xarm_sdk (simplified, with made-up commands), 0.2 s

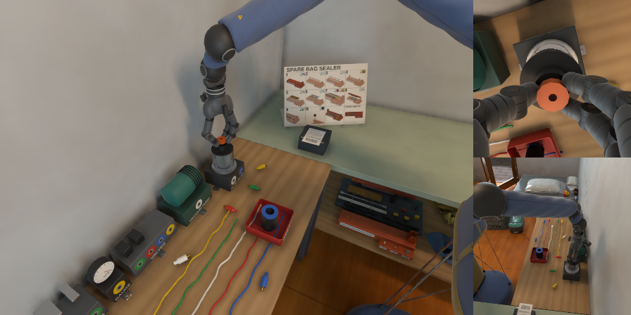R 885 -25 201, 0 0 -100, -26 -97 0, 22, tips 0 -25 177, 15 20 178, -15 20 178. Camera 399 527 725, 46 -61 -64, -82 -57 -5
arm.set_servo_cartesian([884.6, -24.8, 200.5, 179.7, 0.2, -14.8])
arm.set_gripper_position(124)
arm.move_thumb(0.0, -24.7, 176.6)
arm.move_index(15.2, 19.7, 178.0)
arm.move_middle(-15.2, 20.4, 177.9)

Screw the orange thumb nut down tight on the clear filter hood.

arm.set_servo_cartesian([887.6, -25.4, 201.2, 179.7, 0.3, -41.9])
arm.set_gripper_position(42)
arm.move_thumb(0.0, -8.0, 169.9)
arm.move_index(15.2, 7.9, 173.5)
arm.move_middle(-15.2, 9.1, 174.1)
